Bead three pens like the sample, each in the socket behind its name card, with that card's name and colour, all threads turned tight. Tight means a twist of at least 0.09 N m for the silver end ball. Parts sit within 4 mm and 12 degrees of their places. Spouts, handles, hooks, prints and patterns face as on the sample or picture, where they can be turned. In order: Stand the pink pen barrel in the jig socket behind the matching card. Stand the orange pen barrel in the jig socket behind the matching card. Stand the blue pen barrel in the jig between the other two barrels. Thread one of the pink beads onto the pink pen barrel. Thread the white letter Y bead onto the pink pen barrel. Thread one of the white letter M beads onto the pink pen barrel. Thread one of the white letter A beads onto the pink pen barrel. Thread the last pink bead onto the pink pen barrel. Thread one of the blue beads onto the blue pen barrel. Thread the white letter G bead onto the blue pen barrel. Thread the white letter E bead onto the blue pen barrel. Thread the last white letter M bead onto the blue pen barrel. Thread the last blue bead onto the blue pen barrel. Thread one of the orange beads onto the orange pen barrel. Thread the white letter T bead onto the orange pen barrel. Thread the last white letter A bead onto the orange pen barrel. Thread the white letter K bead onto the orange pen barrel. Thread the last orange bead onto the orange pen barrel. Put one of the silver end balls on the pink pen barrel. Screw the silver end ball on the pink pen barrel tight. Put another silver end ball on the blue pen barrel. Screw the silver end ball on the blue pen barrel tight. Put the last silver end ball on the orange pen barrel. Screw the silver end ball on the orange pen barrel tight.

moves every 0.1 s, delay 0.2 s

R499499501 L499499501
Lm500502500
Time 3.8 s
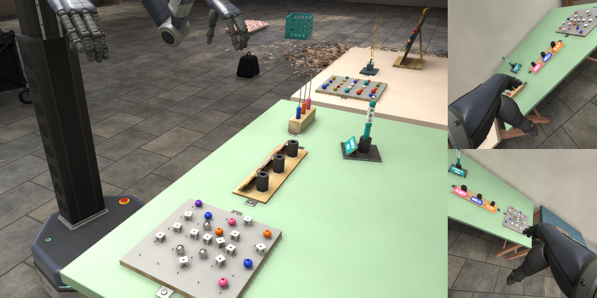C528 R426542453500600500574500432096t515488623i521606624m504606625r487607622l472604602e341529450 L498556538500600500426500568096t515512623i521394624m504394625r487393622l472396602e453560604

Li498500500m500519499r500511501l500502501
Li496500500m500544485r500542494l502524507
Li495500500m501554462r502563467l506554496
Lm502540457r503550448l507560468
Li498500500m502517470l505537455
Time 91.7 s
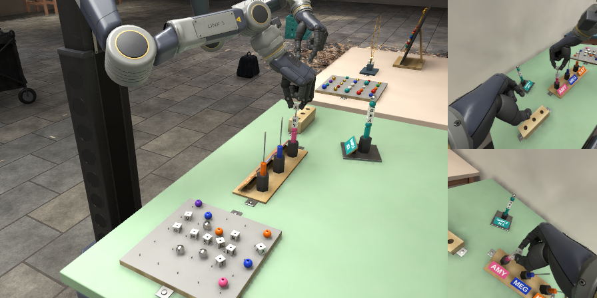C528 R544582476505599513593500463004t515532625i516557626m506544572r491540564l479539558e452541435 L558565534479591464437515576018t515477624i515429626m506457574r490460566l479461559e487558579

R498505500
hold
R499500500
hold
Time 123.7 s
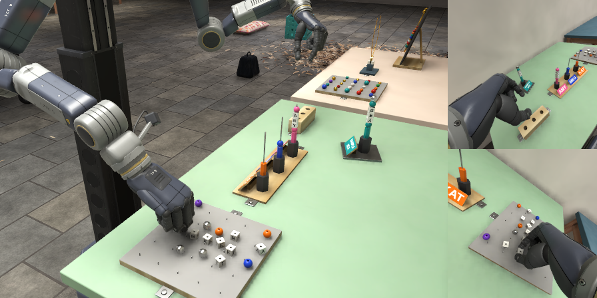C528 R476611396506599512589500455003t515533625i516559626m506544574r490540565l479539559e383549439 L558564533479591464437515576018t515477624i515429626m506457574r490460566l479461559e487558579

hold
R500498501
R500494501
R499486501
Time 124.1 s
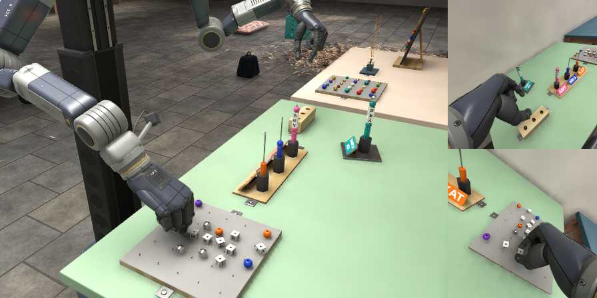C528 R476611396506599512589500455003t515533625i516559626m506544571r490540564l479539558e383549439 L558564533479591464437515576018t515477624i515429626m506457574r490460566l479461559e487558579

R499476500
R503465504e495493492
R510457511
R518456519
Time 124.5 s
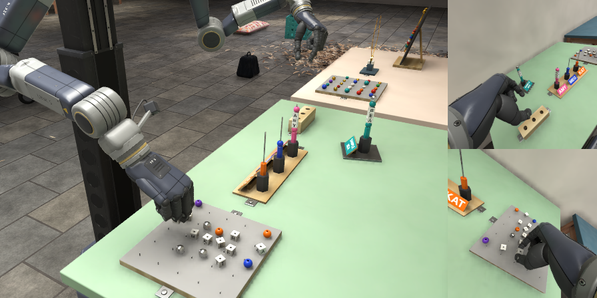C528 R477604396506599512589500455003t515533625i516559626m506544571r490540564l479539558e382548439 L558564533479591464437515576018t515477624i515429626m506457574r490460566l479461559e487558579

R525461527
R530468532
R533473535
R535478536e529503487
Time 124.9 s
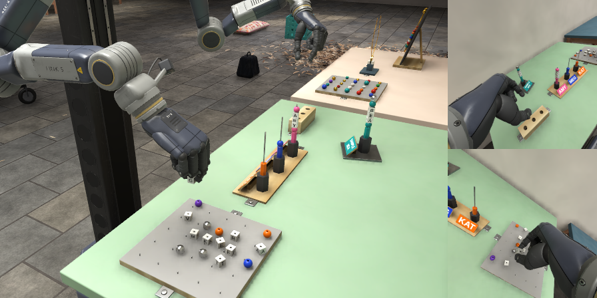C528 R485586405506599512589500455003t515533625i516559626m506544571r490540564l479539558e384547435 L558564533479591464437515576018t515477624i515429626m506457574r490460566l479461559e487558579

R536481537e533502486
R536484538500501499500e537502488
R536487539e540501489
R537490539e543498490
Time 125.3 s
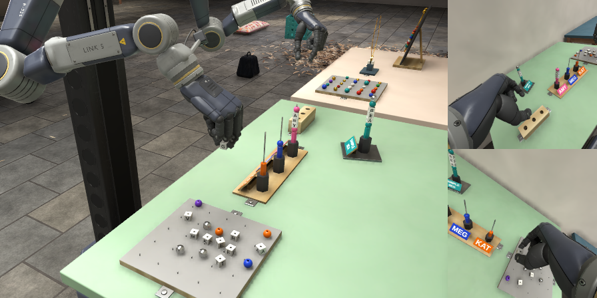C528 R501577421506599512589500455003t515533625i516559626m506544571r490540564l479539558e397548430 L558565533479591464437515576018t515477624i515429626m506457574r490460566l479461559e487558579

R537493539e546495491
R537495539
R537498539
R532500534
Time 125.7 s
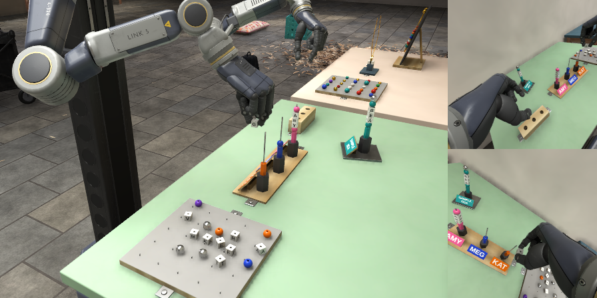C528 R519573440506599512589500454003t515533625i516559626m506544571r490540564l479539558e420547425 L558565533479591464437515576018t515477624i515429626m506457574r490460566l479461559e487558579

R524502527
R515502517e520494501
R507501509
R502500503
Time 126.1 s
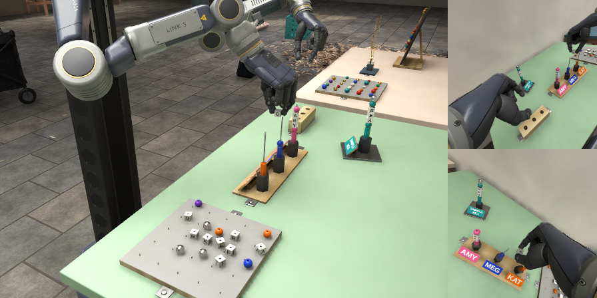C528 R530574451506599512589500454003t515533625i516559626m506544571r490540564l479539558e432545426 L558565534479591464437515576018t515477624i515429626m506457574r490460566l479461559e487558579

hold
hold
hold
hold
hold
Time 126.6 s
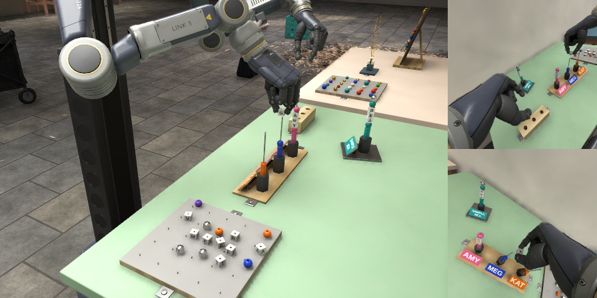C528 R532574453507599512589500454003t515533625i516559626m506544571r490540564l479539558e435544426 L558565534479591464437515576018t515477624i515429626m506457574r490460566l479461559e487558579

R498500500
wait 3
R500500504500499500500
R501502508500498500500
R502503508500498500500
R501503506
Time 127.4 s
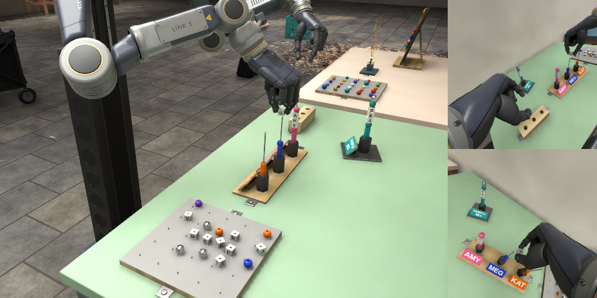C528 R532574454507599512589500455003t515533625i516559626m506544571r490540564l479539558e435544426 L558565533479591464437515576018t515477624i515429626m506457574r490460566l479461559e487558579

R500504502500499500500
R499505500
R499506500
R499507500
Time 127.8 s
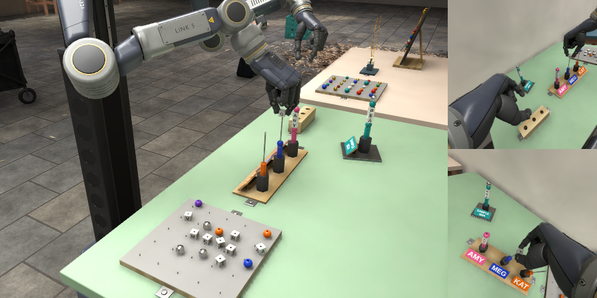C528 R532576456506599512590500457003t515533625i516559626m506544571r490540564l479539558e436544427 L558565534479591464437515576018t515477624i515429626m506457574r490460566l479461559e487558579

R499510500
R499513500
R498514500
R498514500
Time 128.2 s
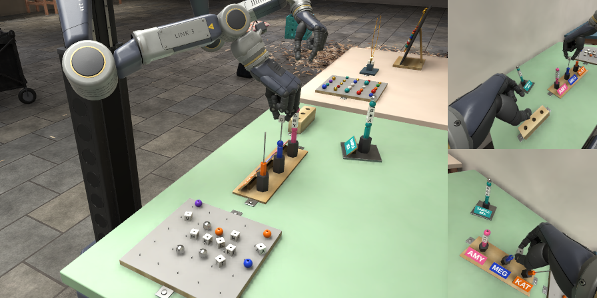C528 R533581456506599512590500457003t515533625i516559626m506544571r490540564l479539558e434546429 L558565534479591464437515576018t515477624i515429626m506457574r490460566l479461559e487558579

R499514500
R499513500e498501501
R499513500
R499513499
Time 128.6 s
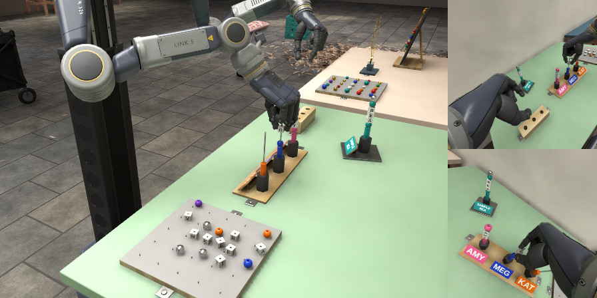C528 R532587456506599512590500457003t515533625i516559626m506544571r490540564l479539558e433548430 L558565534479591464437515576018t515477624i515429626m506457574r490460566l479461559e487558579

R498510500
R499506500
hold
hold
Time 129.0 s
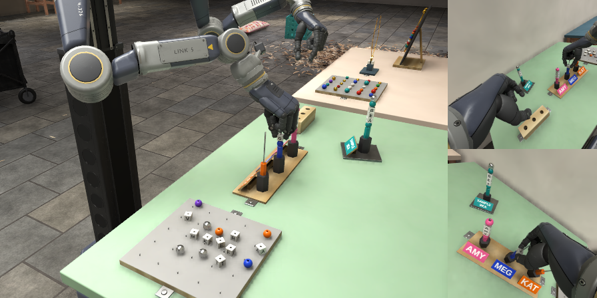C528 R532592456506599512590500457003t515533625i516559626m506544571r490540564l479539558e432549431 L558565534479591464437515576018t515477624i515429626m506457574r490460566l479461559e487558579

hold
Rt499502499i500499499
Rt500501500i500499500
Rt500498500i500501500
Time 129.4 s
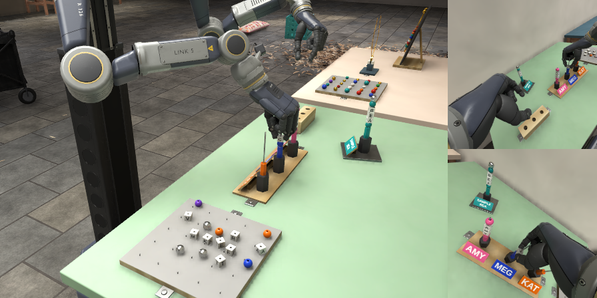C528 R533592456506599512590500457003t515533625i516559626m506544571r490540564l479539558e432549431 L558565534479591464437515576018t515477624i515429626m506457574r490460566l479461559e487558579

Rt501497500i500503500
Rt500496500i499504500
Rt500495500i499506500m500500501r500500501
Rt500497500m500500502l500500501
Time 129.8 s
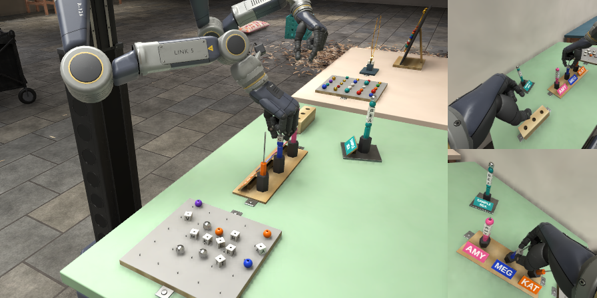C528 R533592456506599512590500457007t515530625i515562626m506544571r490540564l479539558e432549431 L558565534479591464437515576018t515477624i515429626m506457574r490460566l479461559e487558579

Rr500500502l500500502
Ri500501500m500500502
Rt500501500
R498495500
R498488500
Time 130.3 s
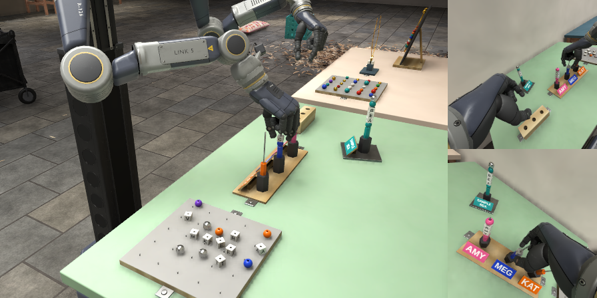C528 R533592456506599512590500457012t515528625i515566626m507544574r490540566l478539559e432549431 L558565534479591464437515576018t515477624i515429626m506457574r490460566l479461559e487558579

R497476497500498500500i500499500
R495464491500493500500e501487483
R490462480500490500500e493485477
R482471466500488500500e481487476
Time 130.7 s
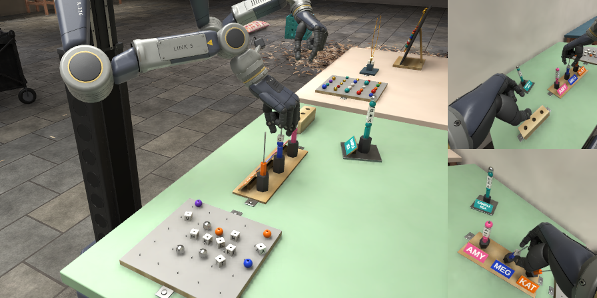C528 R532587455506599512591500458011t515528625i515566626m507544574r490540566l478539560e432548430 L558565534479591464437515576018t515477624i515429626m506457574r490460566l479461559e487558579

R477482457501487500500e471489479
R475492452501487500500e467490483
R474501452500487500500e468491487
R474507452500486500500
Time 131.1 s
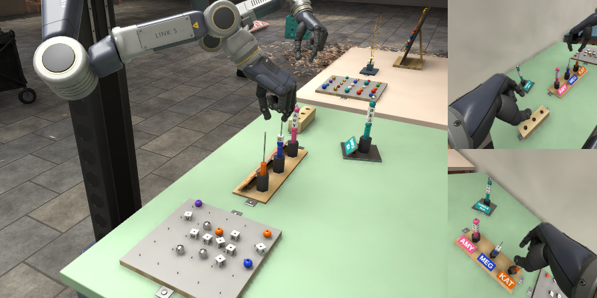C528 R526574442504599513597500474011t515528625i515565626m507544574r490540566l478539560e425542420 L558565534479591464436515576018t515477624i515429626m506457574r490460566l479461559e487558579

R475510452500486500500
R476513453500487500500
R476516454500487500500
R476518455500486500500
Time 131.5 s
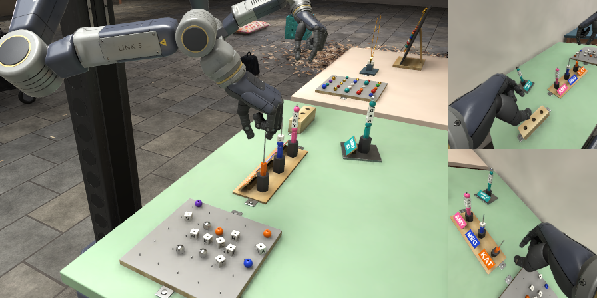C528 R514577418501599514600500496011t515528625i515565626m507544574r490540566l478539560e410538415 L558564533479591464437515576018t515477624i515429626m506457574r490460566l479461559e487558579

R476521456499486500500
R478525458499487500500e505492493
R480530462500487500500
R482536467499487500500
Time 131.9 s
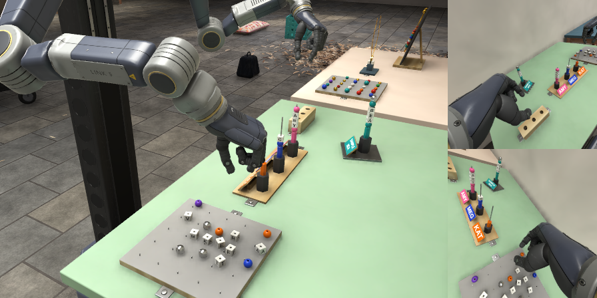C528 R505585401498599514599500513011t515528625i515565626m507544574r490540566l478539560e408537414 L558564533479591464437515576018t515477624i515429626m506457574r490460566l479461559e487558579

R487536477499488500500
R492531487499491500500
R496521495499494500500
R498512499
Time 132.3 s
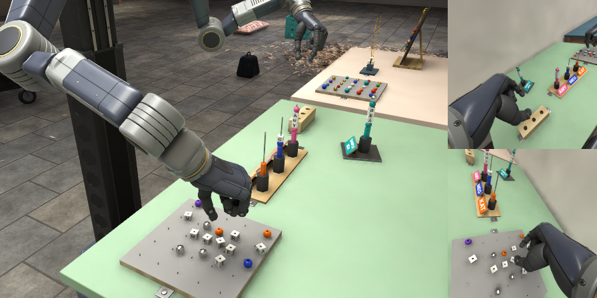C528 R498599386496599514595500531011t515528625i515565626m507544574r490540566l478539560e415534412 L558564533479591464437515576018t515477624i515429626m506457574r490460566l479461559e487558579

R499505500
hold
hold
hold
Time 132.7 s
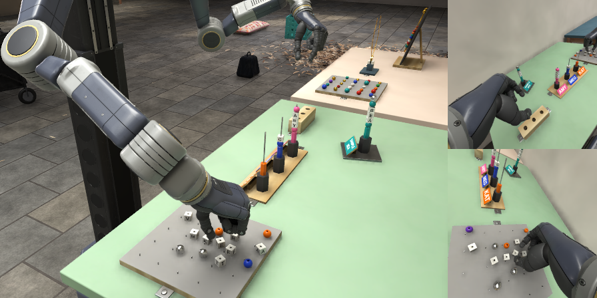C528 R497606385495599513593500536011t515528625i515565626m507544574r490540566l478539560e420534413 L558564533479591464437515576018t515477624i515429626m506457574r490460566l479461559e487558579

R499500501500501500500t500501500i500499500
R499502501500502500500
R499504501
R499506501
R499508502
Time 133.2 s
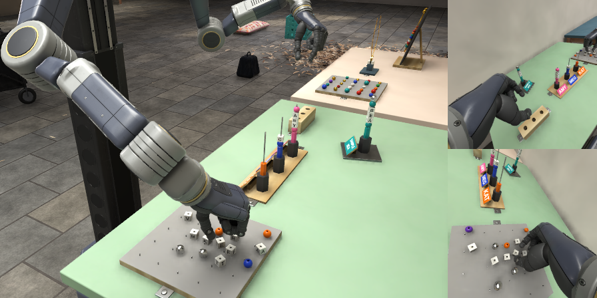C528 R497607385495599513594500535010t515529625i515565626m507544574r490540566l478539560e420535413 L558564533479591464437515576018t515477624i515429626m506457574r490460566l479461559e487558579

R499509502
R499508501
R500504501
R499501500
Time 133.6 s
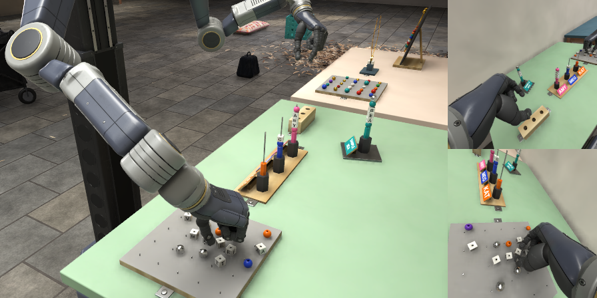C528 R497610385495599513594500535010t515529625i515564626m507544574r490540566l478539560e421536414 L558564533479591464437515576018t515477624i515429626m506457574r490460566l479461559e487558579

hold
hold
hold
hold
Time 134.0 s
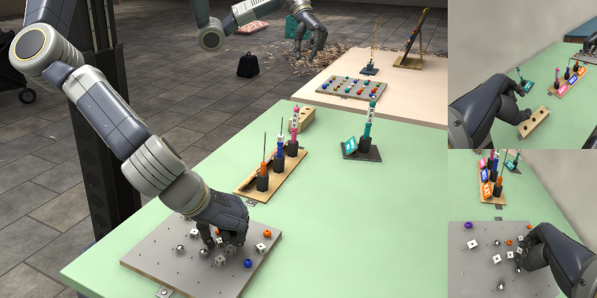C528 R497612385495599513594500535010t515529625i515564626m507544574r490540566l478539560e422536414 L558564533479591464437515576018t515477624i515429626m506457574r490460566l479461559e487558579

R500499501
hold
R500499502
hold
R499499501
hold
Rt500505500i501494500
Rt500506500i501493500
Rt500506500i501493500
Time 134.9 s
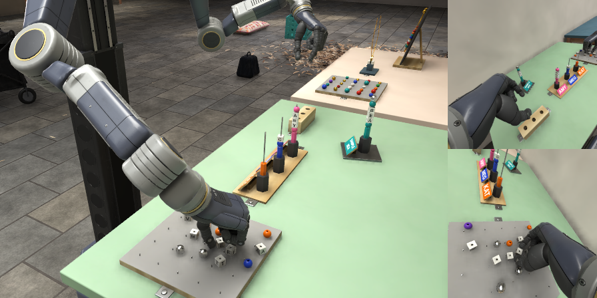C528 R497611385495599513594500535009t515530625i515564626m507544574r490540566l478539560e422536414 L558564533479591464437515576018t515477624i515429626m506457574r490460566l479461559e487558579

Rt500502499
Rt500503499i500496499m500500499r500500499l501500499
Ri500496498m500500498
Rr500500498l500500498
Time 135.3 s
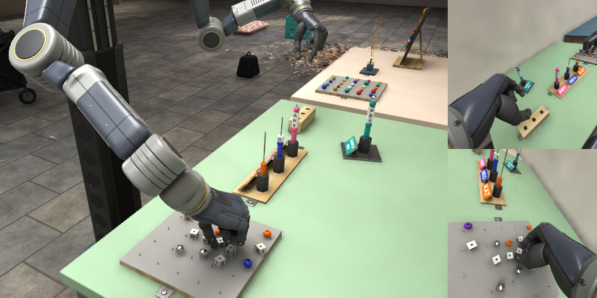C528 R497611385495599513594500535003t515533625i516559627m507544574r490540566l478539559e422536414 L558564533479591464437515576018t515477624i515429626m506457574r490460566l479461559e487558579

Ri500497499m500500498
hold
hold
R499496501
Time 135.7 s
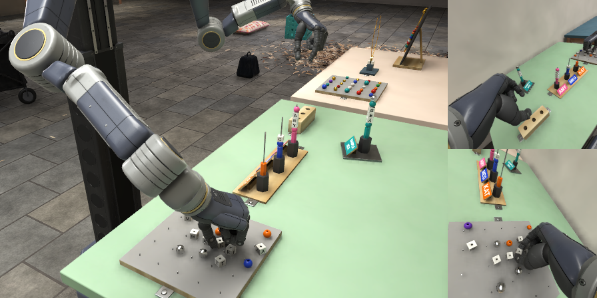C528 R497611385495599513594500535003t515533625i516558626m507544572r490540564l478539558e422536414 L558564533479591464437515576018t515477624i515429626m506457574r490460566l479461559e487558579

R499491501
R500483502500502500500e489496496
R501475505500505500500
R505466513500508500500
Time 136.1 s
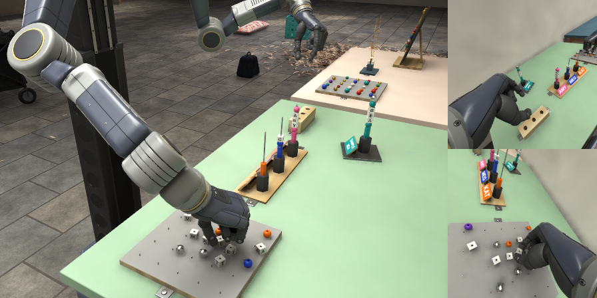C528 R497610385495599513594500535003t515533625i516559626m507544572r490540564l478539557e421536414 L558564533479591464437515576018t515477624i515429626m506457574r490460566l479461559e487558579

R510460522500511500500
R514460529500512500500
R517463534501512500500e487499500
R519468539501512500500
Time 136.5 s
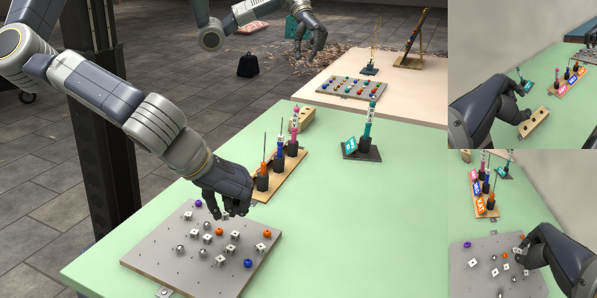C528 R500596390497599513597500524003t515533625i516559626m507544572r490540564l478539557e412536413 L558564533479591464437515576018t515477624i515429626m506457574r490460566l479461559e487558579

R520472541500512500500
R521475543500512500500
R522478544501512500500
R523481545501512500500e517501500
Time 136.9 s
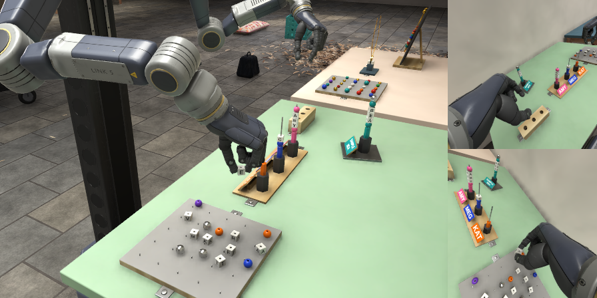C528 R508582406499599513600500506003t515533625i516559626m507544572r490540564l478539557e408536414 L558564533479591464437515576018t515477624i515429626m506457574r490460566l479461559e487558579

R523484545501512500500e522501501
R523488546500512500500e527504504
R523492547500512500500e531506507
R522496546500512499500e534506510
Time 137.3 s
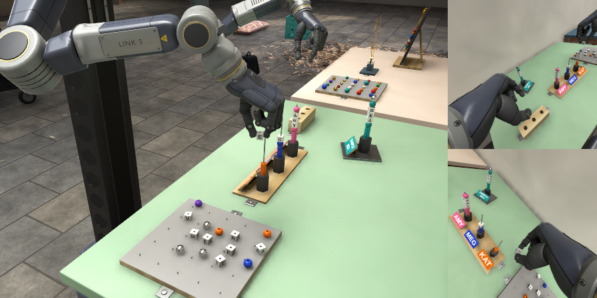C528 R518574425501599514599500489003t515533625i516559626m507544572r490540564l478539557e415537414 L558564533479591464437515576018t515477624i515429626m506457574r490460566l479461559e487558579

R521499543500512499500e534505512
R517503534501509500500
R511505524501506500500
R505504513500504500500
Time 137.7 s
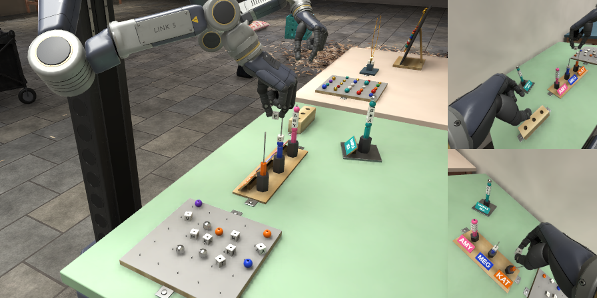C528 R528572445504599513596500471003t515533625i516559626m507544572r490540564l478539557e428540419 L558565533479591464437515576018t515477624i515429626m506457574r490460566l479461559e487558579

R502502506
R500501501500501499500
R499500500
hold
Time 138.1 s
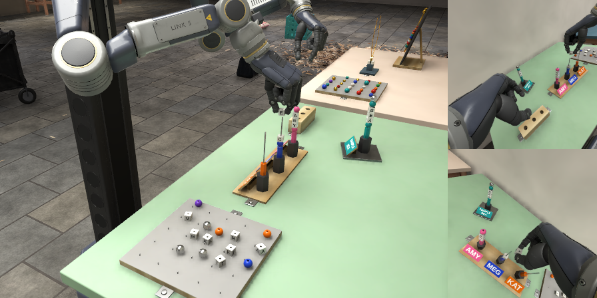C528 R532574452504599513594501465003t515533625i516559626m507544572r490540564l478539557e434541422 L558565534479591464437515576018t515477624i515429626m506457574r490460566l479461559e487558579

hold
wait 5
R499501504500501500500
R500502507500502500500
R501503507500502500500
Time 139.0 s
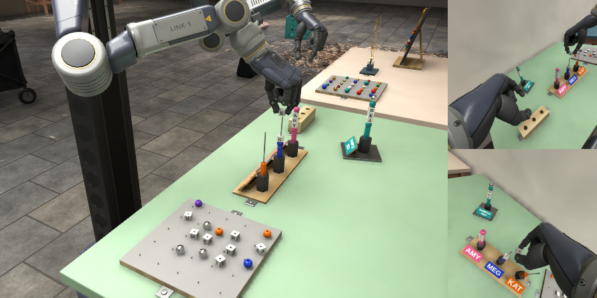C528 R532574452505599513594500465003t515533625i516559626m507544572r490540564l478539557e434541422 L558565533479591464437515576018t515477624i515429626m506457574r490460566l479461559e487558579

R500503505500502500500
R499504503
R499505501
R499506500
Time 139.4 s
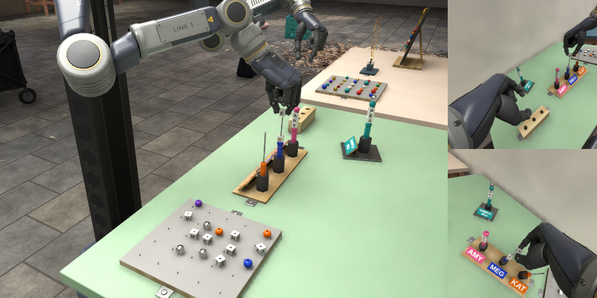C528 R532575455505599513593500462003t515533625i516559626m507544572r490540564l478539557e435542424 L558565534479591464437515576018t515477624i515429626m506457574r490460566l479461559e487558579

R499507500
R499510500
R498513500
R498513500e498501501
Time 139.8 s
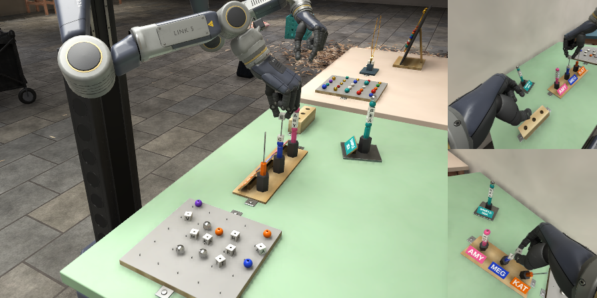C528 R532578455505599513592500462003t515533625i516559626m507544572r490540564l478539557e435543425 L558565533479591464437515576018t515477624i515429626m506457574r490460566l479461559e487558579

R499513500
R499513499
R499513500
R499509500
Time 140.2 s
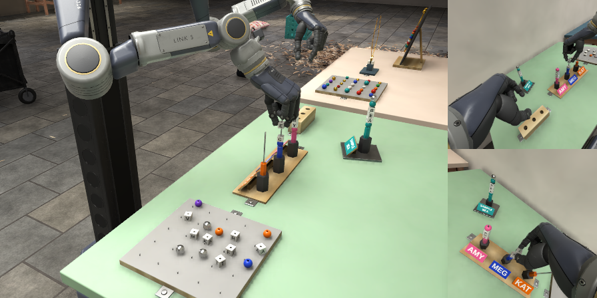C528 R532584455505599513592500462003t515533625i516559626m507544572r490540564l478539557e433544426 L558564534479591464437515576018t515477624i515429626m506457574r490460566l479461559e487558579

R499505500
hold
R499500500
hold
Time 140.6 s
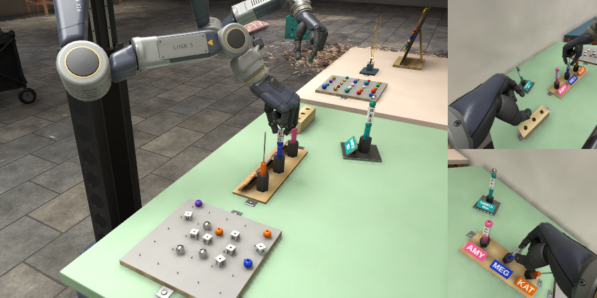C528 R532588455505599513592500462003t515533625i516559626m507544572r490540564l478539557e432546427 L558565534479591464437515576018t515477624i515429626m506457574r490460566l479461559e487558579

hold
Rt500502500i500499500
Rt500499500i500500501
Rt500498500i500501500
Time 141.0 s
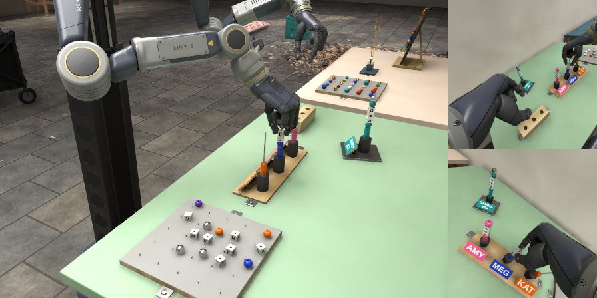C528 R532589455505599513592500462003t515533625i516559626m507544572r490540564l478539557e432546427 L558565533479591464437515576018t515477624i515429626m506457574r490460566l479461559e487558579

Rt500497500i500502499
Rt500496500i499504499
Rt500495500i499507500m500500501r500500501l500500501
Rt500498500m500500502
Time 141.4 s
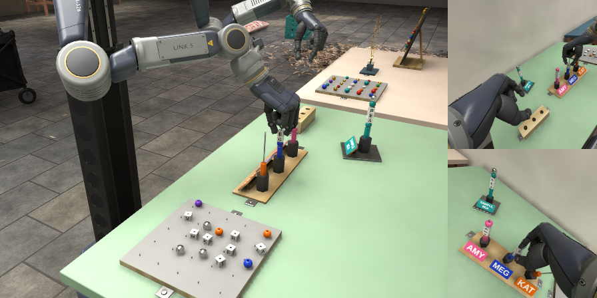C528 R532588455505599513592500462007t515530625i516560626m507544571r490540564l478539557e432546427 L558565533479591464437515576018t515477624i515429626m506457574r490460566l479461559e487558579

Ri500503500r500500502l501500502
Rt500501499
Ri500500499m500500501
hold
hold
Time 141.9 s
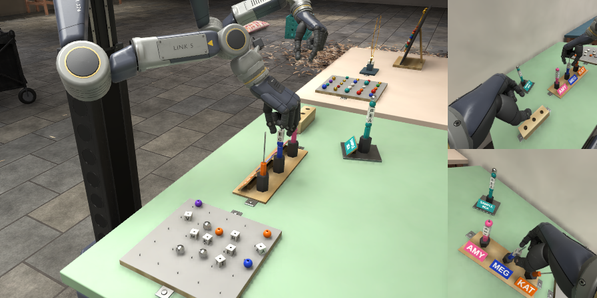C528 R532589455505599513592500462012t515528624i515566626m507544574r490540566l479539559e432546427 L558565534479591464437515576018t515477624i515429626m506457574r490460566l479461559e487558579

R498495500
R498488500
R497477498500504500500
R495467494500511500500e508493495
R489465488500516500500
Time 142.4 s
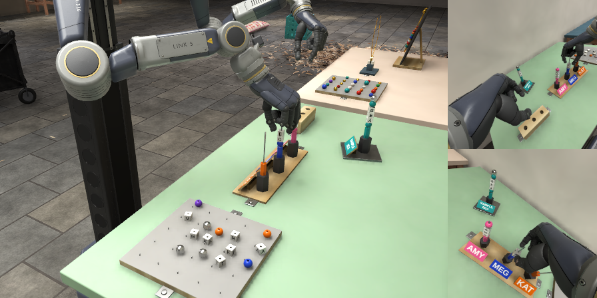C528 R532585455505599513592500461012t515528624i515565625m507544574r490540566l479539560e433545426 L558565533479591464437515576018t515477624i515429626m506457574r490460566l479461559e487558579

R482471479500518500500
R476482471500518501500
R472491466500519501500e481505499
R471498465500519500500e478507501
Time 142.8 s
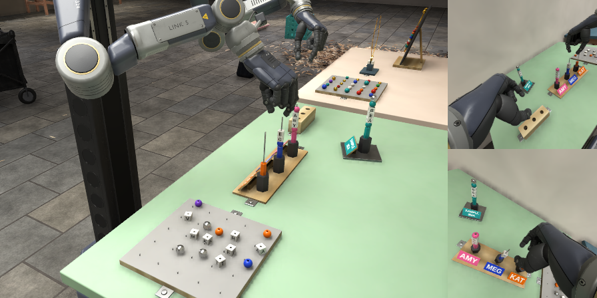C528 R528573450508599512582500443012t515528624i515565625m507544574r490540566l479539560e433544425 L558565534479591464437515576018t515477624i515429626m506457574r490460566l479461559e487558579

R472503466500519500500e477508505
R472507466500519501500e478509508
R472509467499518501500e479509509
R473511468499518500500e480509510
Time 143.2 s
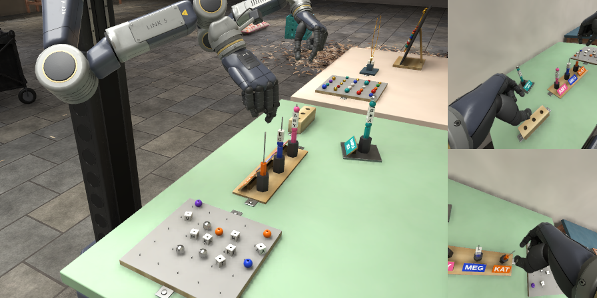C528 R517571434511599509563500422012t515528624i515565625m507544574r490540566l479539560e423547426 L558564533479591464437515576018t515477624i515429626m506457574r490460566l479461559e487558579

R473513468500519500500e482508511
R473514467500519501500e484507511
R474516468500519501500e487506512
R475518469499519500500e488506512
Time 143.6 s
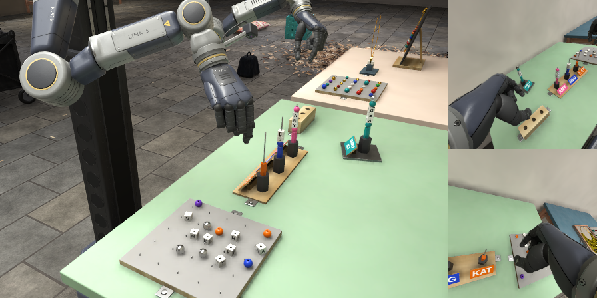C528 R506576420513599506539500408012t515528624i515565625m507544574r490540566l479539560e414551431 L558565533479591464437515576018t515477624i515429626m506457574r490460566l479461559e487558579

R475520470499519500500e490506511
R476521471500519500500
R477524472500519500500
R479528475500518500500
